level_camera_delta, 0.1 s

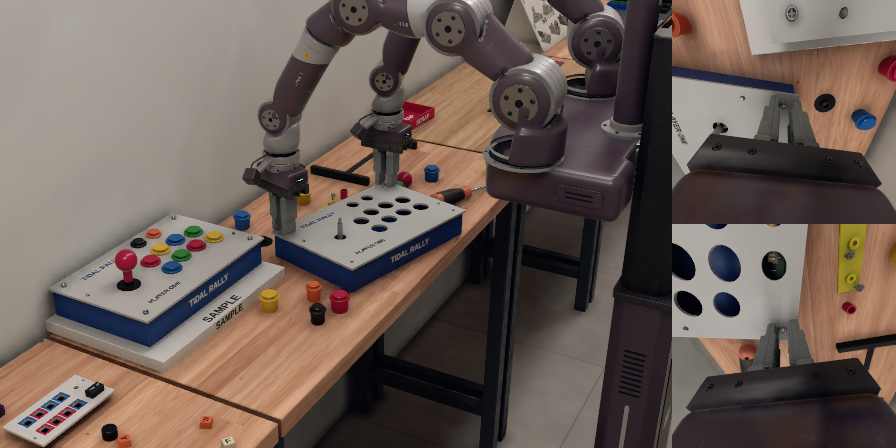R 100 819 1863, 1 100 -1, -85 1 53, 17. L -106 820 1650, 0 100 -1, -70 1 72, 17. Base. Camera 893, 0 44 90, 100 1 0

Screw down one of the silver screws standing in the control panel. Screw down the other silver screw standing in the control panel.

R500501500499444500500 L500500500500444500500 B500500500
